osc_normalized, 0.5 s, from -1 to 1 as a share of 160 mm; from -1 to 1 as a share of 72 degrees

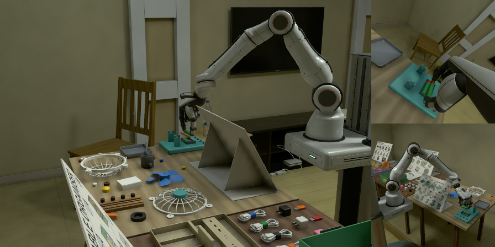R 526 -437 102, 0 -3 -100, 17 -98 3, 38, tips 21 25 176, 21 106 178, 9 63 89, -14 60 79, -31 59 72. Base. Camera 1102 1332 631, -29 -92 -26, -95 31 -1

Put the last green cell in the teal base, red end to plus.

[-0.107, -0.134, -0.136, 0.005, -0.003, -0.046, 0.66, 0.000, 0.000, 0.000, 0.000, 0.000, 0.000, 0.000, 0.000, 0.000, 0.000, 0.000, 0.000, 0.000, 0.000, 0.000, 0.000, 0.000, 0.000]
